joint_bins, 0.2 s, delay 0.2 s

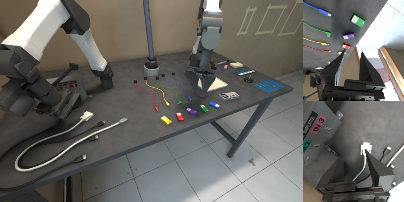R joints -39 24 94 83 91 -2, 245 -457 73, -28 21 -94, 61 79 -1, 64. L joints 39 21 85 47 86 -40, 415 31 108, 30 -34 -89, 95 21 25, 45. Camera 772 -369 437, -70 34 -62, 42 91 3

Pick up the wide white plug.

134 120 139 111 122 145 218 146 136 131 93 122 94 153
